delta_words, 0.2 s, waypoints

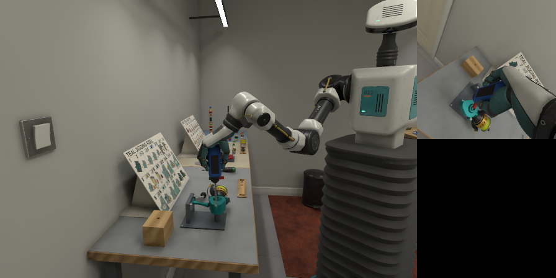R 16 256 765, 1 99 12, -100 2 -7, 35, tips 16 22 124, 23 72 126, 4 73 126, -13 73 121, -28 67 109. Base. Camera 1300, 0 21 98, 100 2 0

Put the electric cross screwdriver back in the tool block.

R right 8 up 8 near 2 cw 1 tipleft 3 close 16t504540483i498479494m500487495r501496499l500500500
